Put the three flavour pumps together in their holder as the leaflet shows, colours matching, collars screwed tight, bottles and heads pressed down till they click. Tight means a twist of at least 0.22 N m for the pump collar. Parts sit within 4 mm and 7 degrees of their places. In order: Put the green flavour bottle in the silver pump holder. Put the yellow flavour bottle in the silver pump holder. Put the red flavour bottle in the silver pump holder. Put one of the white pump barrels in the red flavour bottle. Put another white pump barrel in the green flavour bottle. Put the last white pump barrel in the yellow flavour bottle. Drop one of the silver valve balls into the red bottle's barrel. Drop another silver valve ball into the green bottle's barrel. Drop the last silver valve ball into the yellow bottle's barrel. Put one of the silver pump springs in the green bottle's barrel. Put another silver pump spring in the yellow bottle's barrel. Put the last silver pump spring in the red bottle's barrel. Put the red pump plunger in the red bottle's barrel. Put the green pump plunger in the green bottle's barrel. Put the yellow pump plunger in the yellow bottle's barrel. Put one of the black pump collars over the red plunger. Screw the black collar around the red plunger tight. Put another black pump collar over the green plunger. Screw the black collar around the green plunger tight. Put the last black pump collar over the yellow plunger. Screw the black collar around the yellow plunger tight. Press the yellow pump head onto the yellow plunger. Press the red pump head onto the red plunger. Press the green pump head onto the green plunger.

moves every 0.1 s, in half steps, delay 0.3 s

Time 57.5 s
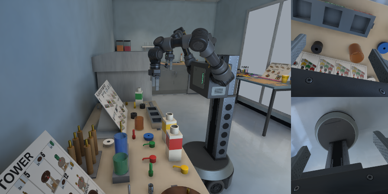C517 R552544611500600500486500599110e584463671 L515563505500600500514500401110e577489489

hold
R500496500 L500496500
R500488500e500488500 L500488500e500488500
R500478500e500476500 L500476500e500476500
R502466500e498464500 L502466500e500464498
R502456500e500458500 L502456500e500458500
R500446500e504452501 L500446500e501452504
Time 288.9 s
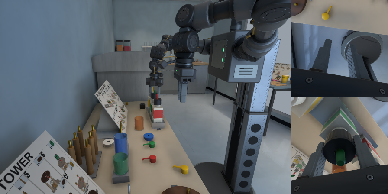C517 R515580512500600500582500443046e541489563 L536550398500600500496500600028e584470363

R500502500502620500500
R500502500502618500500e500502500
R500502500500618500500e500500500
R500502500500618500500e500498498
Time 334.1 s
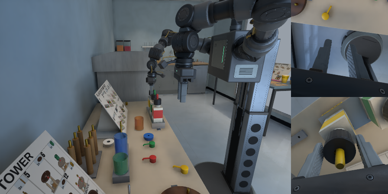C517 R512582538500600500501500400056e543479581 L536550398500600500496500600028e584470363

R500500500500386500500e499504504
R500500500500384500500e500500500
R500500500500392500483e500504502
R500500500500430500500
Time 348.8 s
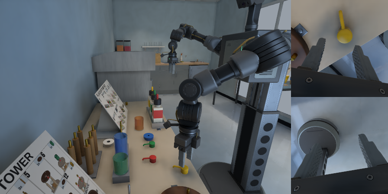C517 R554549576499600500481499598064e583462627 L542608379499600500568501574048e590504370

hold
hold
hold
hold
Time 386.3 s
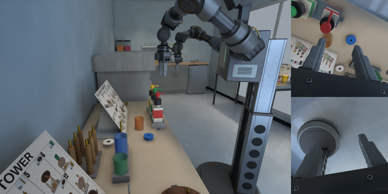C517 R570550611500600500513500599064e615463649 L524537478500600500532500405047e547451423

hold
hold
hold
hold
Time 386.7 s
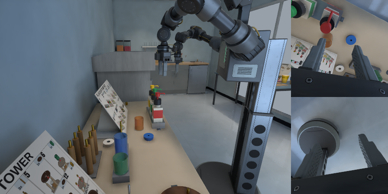C517 R570550611500600500513500599064e615463649 L524537478500600500532500405047e547451423

done
